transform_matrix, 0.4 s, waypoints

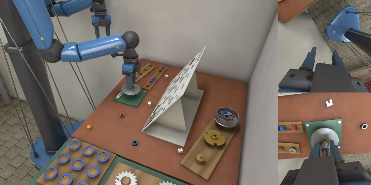R 436 -124 82, 0 0 -100, -26 -96 0, 31. L 251 180 175, 1 0 -100, -86 -50 -1, 49. Base. Camera 524 -982 704, -4 78 -62, 100 6 1
right matrix: 0.964 -0.265 0.000 0.436 -0.265 -0.964 0.001 -0.124 0.000 -0.001 -1.000 0.082; gripper: 0.031
left matrix: 0.502 -0.865 0.015 0.251 -0.865 -0.502 -0.002 0.180 0.009 -0.012 -1.000 0.175; gripper: 0.049
base: 0.000 0.000 0.000

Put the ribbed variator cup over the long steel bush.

right matrix: 0.964 -0.255 0.071 0.441 -0.257 -0.966 0.016 -0.127 0.064 -0.033 -0.997 0.158
